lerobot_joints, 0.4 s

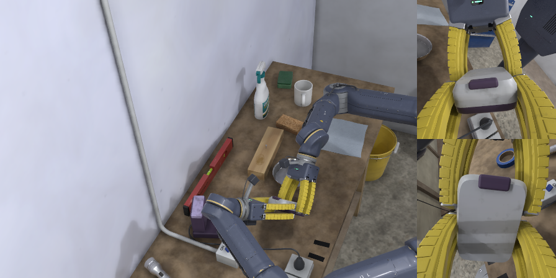R joints 74 23 -71 117 -122 65 -153, 500 131 1118, 9 79 -61, 74 -46 -49, 74. L joints 76 37 -69 81 -85 128 -97, 526 149 1141, -66 -59 -46, -74 46 48, 74. Camera 299 1167 2478, 29 -65 -70, -94 -33 -9
{"right_j1.pos": 73.7, "right_j2.pos": 23.3, "right_j3.pos": -71.3, "right_j4.pos": 116.7, "right_j5.pos": -121.6, "right_j6.pos": 64.8, "right_j7.pos": -153.0, "right_grip.pos": 67, "left_j1.pos": 76.1, "left_j2.pos": 37.2, "left_j3.pos": -68.8, "left_j4.pos": 80.6, "left_j5.pos": -85.1, "left_j6.pos": 128.1, "left_j7.pos": -97.1, "left_grip.pos": 67}

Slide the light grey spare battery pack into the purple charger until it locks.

{"right_j1.pos": 73.7, "right_j2.pos": 23.3, "right_j3.pos": -71.3, "right_j4.pos": 116.7, "right_j5.pos": -121.6, "right_j6.pos": 64.8, "right_j7.pos": -152.9, "right_grip.pos": 99, "left_j1.pos": 76.2, "left_j2.pos": 37.2, "left_j3.pos": -68.8, "left_j4.pos": 80.5, "left_j5.pos": -85.1, "left_j6.pos": 128.1, "left_j7.pos": -97.1, "left_grip.pos": 54}
